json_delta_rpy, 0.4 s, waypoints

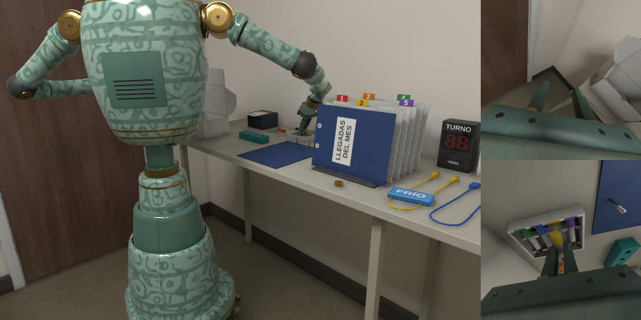R 362 -550 50, 32 30 -90, -69 73 0, 11. L 438 265 164, 78 -24 -58, -18 -97 17, 45. Base. Camera -1213 -380 437, 95 7 -32, 6 -100 -5

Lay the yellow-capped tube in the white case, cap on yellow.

{"right": {"position": {"x": -2.5, "y": -1.9, "z": -21.7}, "rotation": {"roll": -0.3, "pitch": 0.2, "yaw": -0.7}, "grip": 0.00}, "base": {"forward": -0.1, "left": 0.1, "turn_left": 0.0}}
